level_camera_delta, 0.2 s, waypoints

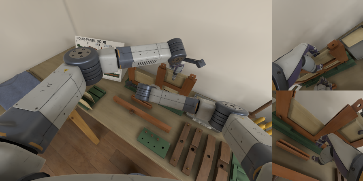R 93 581 433, 6 99 8, 56 -10 82, 42, tips 15 18 124, 23 76 125, 6 75 125, -10 41 66, -21 39 60. L 215 434 469, 0 100 0, -56 0 -83, 30, tips 15 -24 125, 24 -69 125, 6 -70 125, -10 -40 66, -22 -39 59. Base. Head 4 50. Camera 696, 0 77 64, 100 0 0

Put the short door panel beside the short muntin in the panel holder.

R459523524494500504501t500499500i500500500m500500500l500500500 L500500500500500500501t500500500i500500500m499500500r500500499l500500500 B500500500
